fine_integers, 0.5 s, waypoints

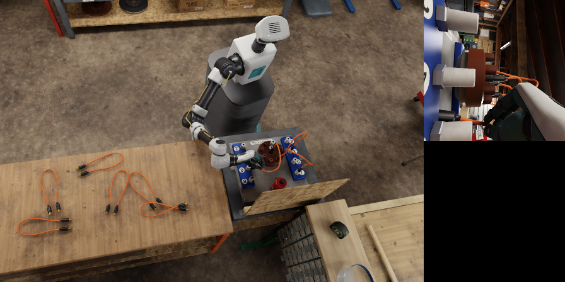R 590 -236 961, 75 54 -38, -38 83 42, 0, tips 15 36 126, 24 51 126, 3 52 126, -10 43 56, -22 41 51. Base. Camera 955 -844 2387, -37 28 -89, 43 90 10
58998,-23637,96091,-1490,20242,7061,32,1518,3579,12551,2392,5070,12587,307,5151,12611,-999,4289,5578,-2178,4138,5114,0,0,0

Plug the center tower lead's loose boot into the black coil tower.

61775,-24018,109043,-1752,19736,6708,0,1715,6254,11461,2023,3780,12119,482,3979,11953,-992,4259,5583,-2140,4138,5119,-10,-19,-2
